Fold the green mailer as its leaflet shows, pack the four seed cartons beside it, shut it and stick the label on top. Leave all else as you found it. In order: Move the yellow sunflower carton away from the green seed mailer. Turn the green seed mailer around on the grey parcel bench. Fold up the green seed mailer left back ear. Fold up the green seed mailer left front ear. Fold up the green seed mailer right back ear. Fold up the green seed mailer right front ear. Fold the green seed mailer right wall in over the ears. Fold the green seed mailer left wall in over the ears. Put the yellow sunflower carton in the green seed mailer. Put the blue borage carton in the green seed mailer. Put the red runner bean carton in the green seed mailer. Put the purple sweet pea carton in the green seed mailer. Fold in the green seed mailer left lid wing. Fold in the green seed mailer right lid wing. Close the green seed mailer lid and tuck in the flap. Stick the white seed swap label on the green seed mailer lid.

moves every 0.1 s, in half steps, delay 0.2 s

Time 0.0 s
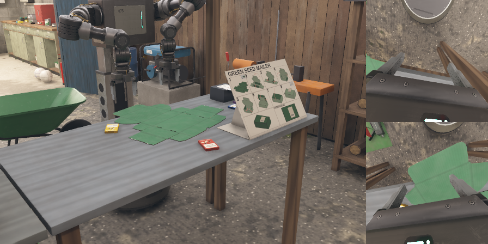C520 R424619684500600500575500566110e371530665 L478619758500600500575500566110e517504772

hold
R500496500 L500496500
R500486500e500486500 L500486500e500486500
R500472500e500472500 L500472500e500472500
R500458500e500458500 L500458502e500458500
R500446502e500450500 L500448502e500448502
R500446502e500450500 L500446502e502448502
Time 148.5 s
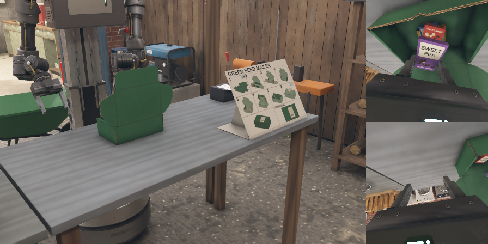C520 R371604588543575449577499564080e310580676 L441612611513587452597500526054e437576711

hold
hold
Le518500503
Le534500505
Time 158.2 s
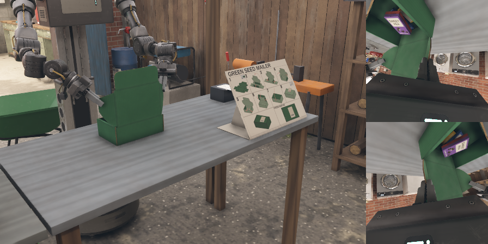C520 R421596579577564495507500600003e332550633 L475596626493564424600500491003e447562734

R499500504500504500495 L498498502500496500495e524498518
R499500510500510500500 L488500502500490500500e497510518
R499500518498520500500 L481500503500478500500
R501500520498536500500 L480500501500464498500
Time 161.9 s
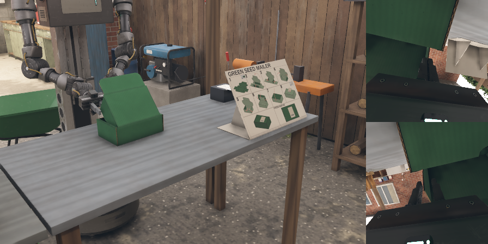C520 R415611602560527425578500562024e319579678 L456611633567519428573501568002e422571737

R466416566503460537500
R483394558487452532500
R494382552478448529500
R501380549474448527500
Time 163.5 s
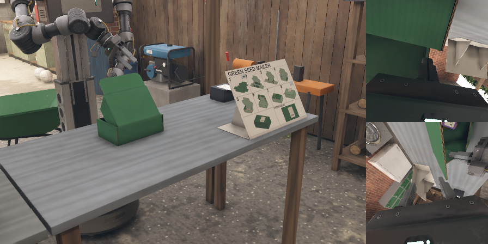C520 R449569626569571489451558564057e340536625 L456611633567519428573501568002e422571737

R502504500
hold
R500502498500500500500
R500504500
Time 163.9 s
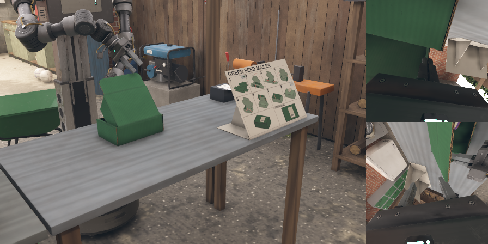C520 R451571627569572490447559561057e343535625 L456611633567519428573501568002e422571737

R496514501500496500500
R491522505500494500500
R487524508
R484526516498498498500
R478534523495500495500
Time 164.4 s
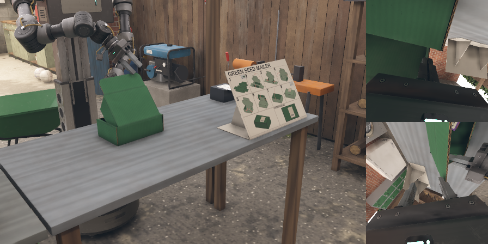C520 R450573627569572491446559560057e341536625 L456611633567519428573501568002e422571737

R476544525491500493500
R479552521489500490500
R484554516487500490500
R491550509489500490500
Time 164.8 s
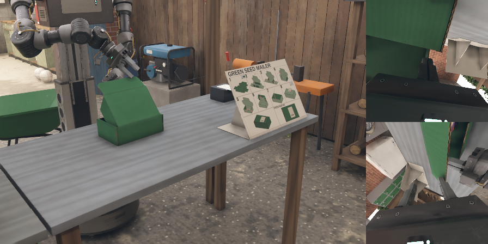C520 R446579631571569489448563558057e335542627 L456611633567519428573500568002e421571737

R495540503491500493500
R498526502
hold
hold
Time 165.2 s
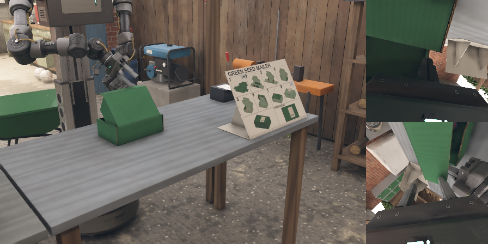C520 R445588633576563483453571552057e327550631 L456611633567519428573500568002e421571737

L505500497504498501522
hold
hold
L500500498
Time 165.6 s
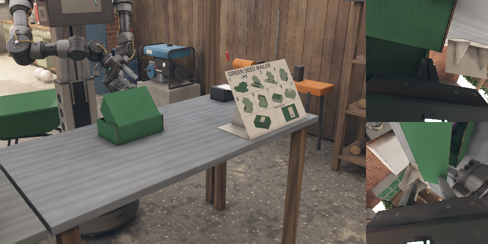C520 R444588633576563483453571552057e327550632 L456611633567520428573500568011e422571737

R500502498
L488498514509502509500
L473496534521506519476
L474494555529520524500e579526596
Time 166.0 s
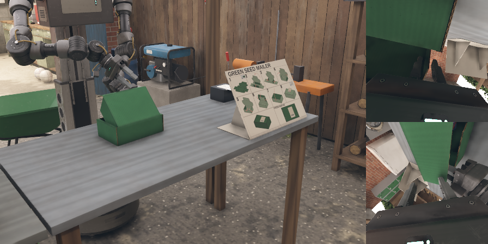C520 R444588633576563484453571552057e327550632 L457611633567521429573499569024e422571737

L486496567529538524500e614516620
L515500547520556515500e643492618
L541506512507568505500e649464588
L551512467500576500500e643442533
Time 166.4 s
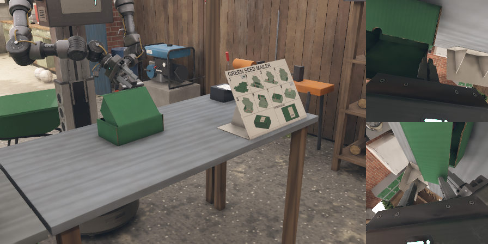C520 R444588633576563484453571553057e327550631 L452610642554541426581500559000e435575753

L548520436498580500500e619428471
L537524429500564502500
L527526441502536502500
L511526463
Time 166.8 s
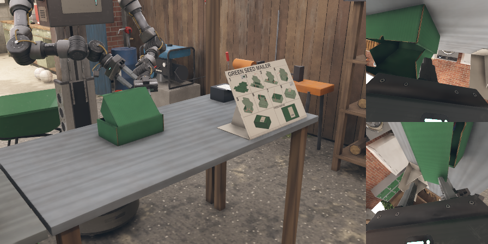C520 R444588633576563483453571552057e327550631 L460612638514543411599499515000e461566761

L505520482
L503518496
L502522500
L502520500
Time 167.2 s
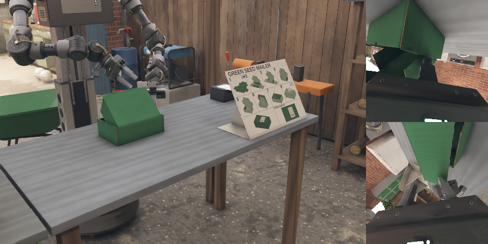C520 R444588633576563484453571552057e327550631 L464617630500544410600500499000e463561750

hold
L502518500502500500500
hold
hold
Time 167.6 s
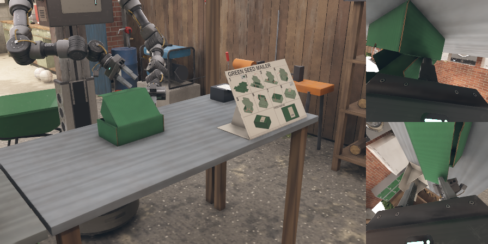C520 R444588633576563483453571552057e327550632 L464618630499543409600500499000e462561749

R505526497497502495500
R507548495493504493500
R509560491489504490500
R514550486488502488500
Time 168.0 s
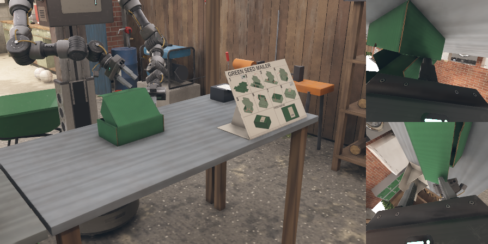C520 R444589633576562483454572552057e327551632 L464618630499542409600500499000e462561749

R517544482486500488500
R517538478486500488491 L502516500
R517534478
R517530478497502495485
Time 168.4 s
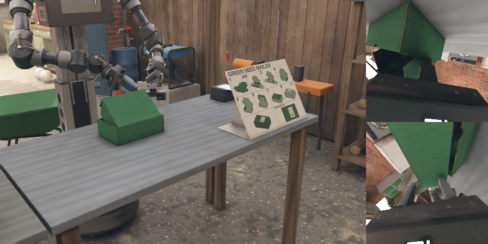C520 R446600631581554477460579546057e326556638 L463618630499542409600500499000e462561749

R510530487498502498500
R501538496
R495538503
R493538507
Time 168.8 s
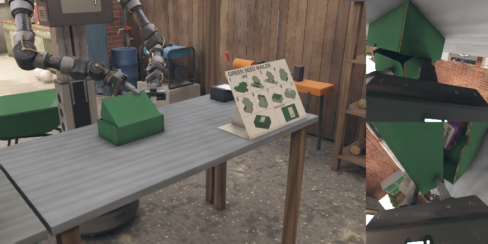C520 R448604629582551475463582543043e328558639 L464618630499542409600500499000e462561749

R493532505
R493528505
R498518502
hold
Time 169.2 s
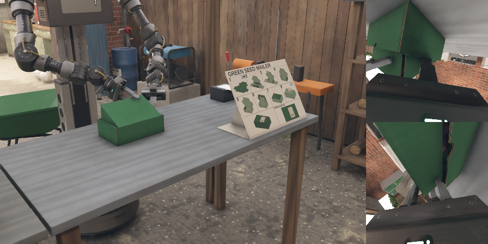C520 R446611631582551475463582543043e327560643 L464618630499542409600500499000e462561749

hold
R476494497509500509500
R454486495518500517507e463476462
R462488495523500522500e479472461
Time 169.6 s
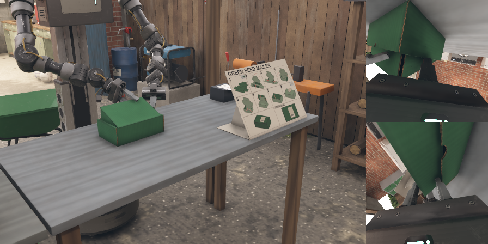C520 R446612632582551474463582543043e327561643 L464618630499542409600500499000e462561749

R484504496525500522512e510476473
R498522500522500517500
R502536502514500512500
R500546502
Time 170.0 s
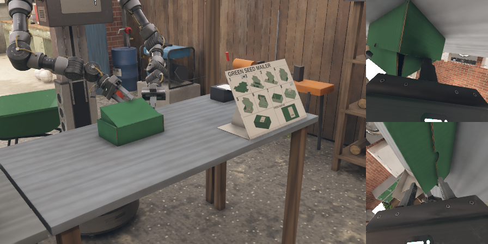C520 R439611631575563482454571554054e323557637 L463618630499542409600500499000e462562749

R498550500
R498546500
R500540500
R500530498
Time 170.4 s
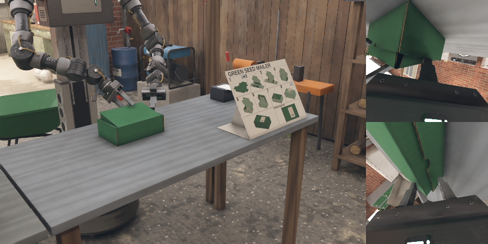C520 R439619632572568486450565558054e326558639 L464618630499542409600500499000e462562749

R500524498
R502514498
hold
hold
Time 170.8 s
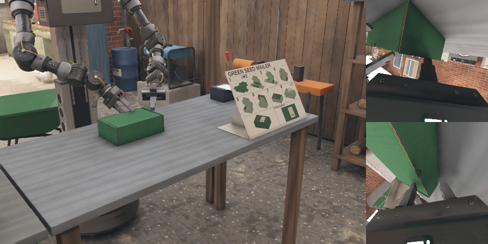C520 R438624632572568486450565558055e327559641 L464618630499542409600500499000e462562749

R489486504 L499492508
R478464513500498500472 L489470519
R465430515493492491500 L460454537502494498500
R455406516485482480500 L425452556502490498500
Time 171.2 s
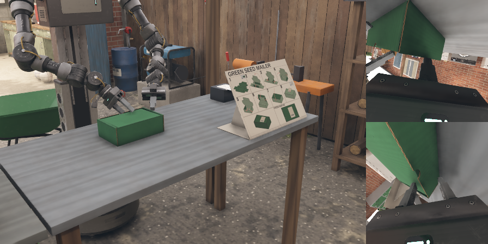C520 R437623633572568486450565558054e324559640 L463617631499543410600500499000e464562753

R448392513476474468500 L399460568500488498500e477532571
R450388511471470461500 L393466569500486498500e464534564
R454390511466470457500 L391474569500486500500
R462396513466474457500 L393478567502486502500
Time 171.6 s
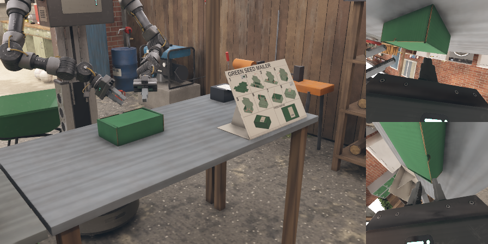C520 R429605636583555489454578543027e306555634 L449608642505544410600499505000e461567766

R470412514469480461500 L391480569507488507500
R478432511478486471500 L391480569516488514500e431532528
R487462506486492482500 L389484569527490526500e439526517
R496486501 L390486565535492535500e444520508
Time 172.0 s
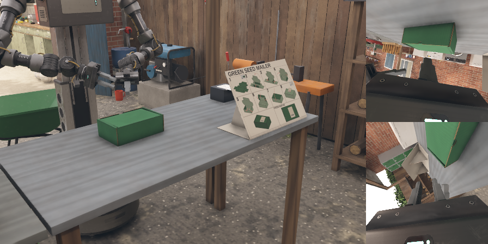C520 R421586638595530494471594519027e293553633 L427604655511548413599502514000e448574775

L388490564540494542500e443520504
L390490565542494543500e424522507
R500500500 L390490565540494542500
L396490562537494538500
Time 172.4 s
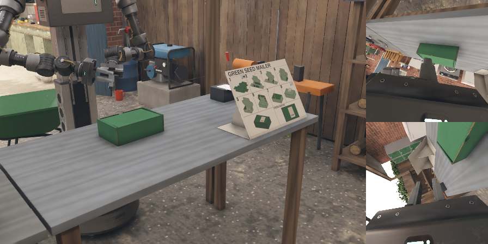C520 R420583638597525495476596514027e292552634 L408601667503566425596518520000e440577776

L413494554532496531500
L438496539525498524500
L467498521516498514500
hold
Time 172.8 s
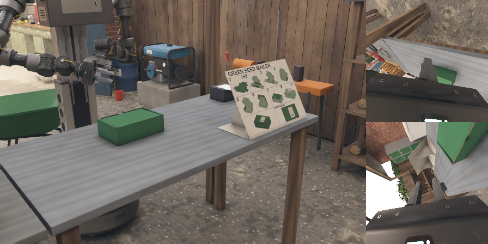C520 R420583639597525495476596514027e291552634 L389599679487581443588536530000e411581782

hold
hold
hold
B500500503
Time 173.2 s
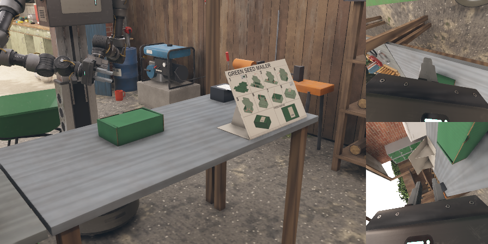C520 R420583638597525495476596514027e291552634 L384599682482584449586539534000e398580783

B500500512
L500500500 B500500525
R506500501500498500500 B500500538
R506500503 B500500549
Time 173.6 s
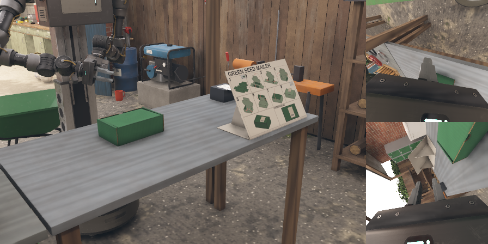C520 R421583639597525496476596514027e293552633 L385599682483584449585539535000e398581783

B500500558
B500500565
R500500502 L500500500 B500500572
B500500575
